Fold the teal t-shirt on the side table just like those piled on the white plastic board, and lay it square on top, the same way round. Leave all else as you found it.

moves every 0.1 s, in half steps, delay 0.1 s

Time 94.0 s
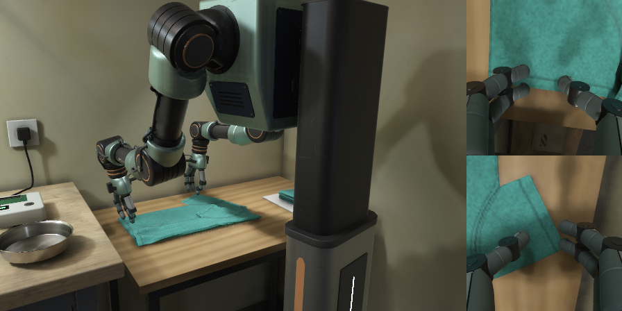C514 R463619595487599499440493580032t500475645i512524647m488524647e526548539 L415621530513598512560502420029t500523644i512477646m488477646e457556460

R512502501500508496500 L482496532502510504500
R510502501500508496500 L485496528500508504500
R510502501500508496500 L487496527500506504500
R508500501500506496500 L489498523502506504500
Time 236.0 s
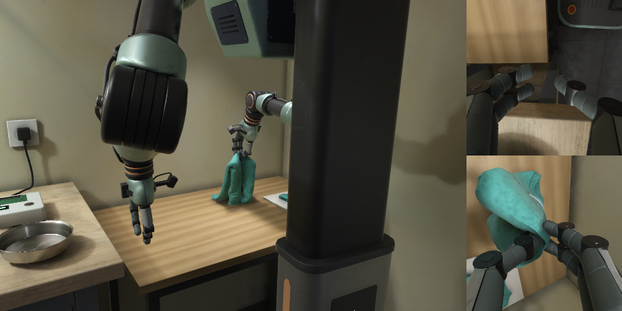C514 R508582580474587543454450574000t500492645i512505648m488504647e561532485 L450594445499599515544514411023t500520645i512481647m488481646e473514363

R530536451506502503500
R529538453506502505500
R529540453506500505500
R529540455506500503500
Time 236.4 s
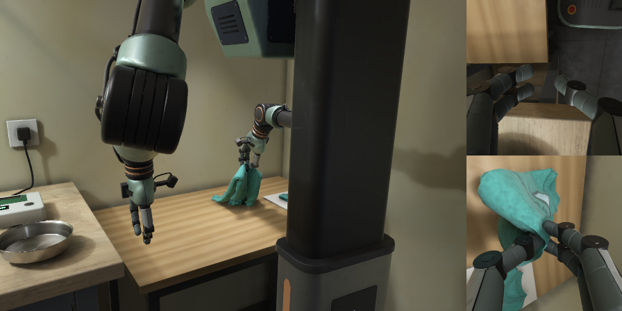C514 R514590571472584546456446572000t500492645i512505648m488504647e567534473 L450594445499599515544514411023t500520645i512481647m488481646e473514363

R527542457506500503500
R525540461506500505500
R525542461506500505500
R522544462506500503500
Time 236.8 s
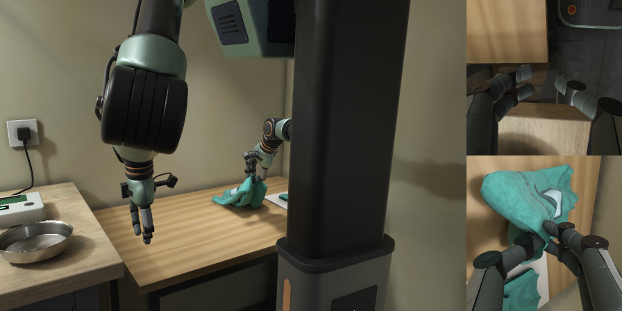C514 R518598563470582549457443570000t500492645i512505648m488504647e571535466 L450594445499599515544514411023t500520645i512481647m488481646e473514363

R522546462506500503500
R522546464506500503500
R522544466506500503500
R522542468504500502500
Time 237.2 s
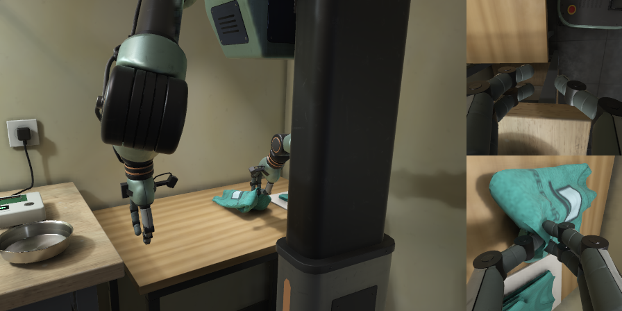C514 R523609555468579552459439567000t500492645i512505648m488504647e576535459 L450594445499599515544514411023t500520645i512481647m488481646e473514363

R520540468504500502500
R520540466504500502500
R520536466504500502500
R522534464504500502500
